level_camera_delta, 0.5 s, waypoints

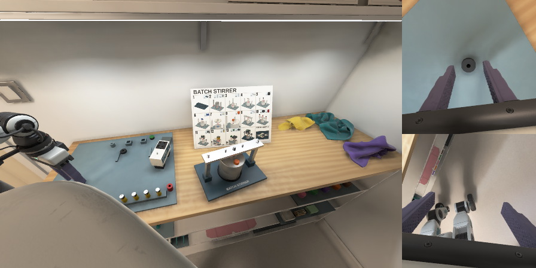R 393 236 6, 0 100 0, 53 0 -85, 128. L -484 464 283, 0 100 0, -95 0 31, 54. Base. Head 33 40. Camera 1365, 0 64 77, 100 0 0

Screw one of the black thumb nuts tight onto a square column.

R500500500 L501527499500501501487 B500500500
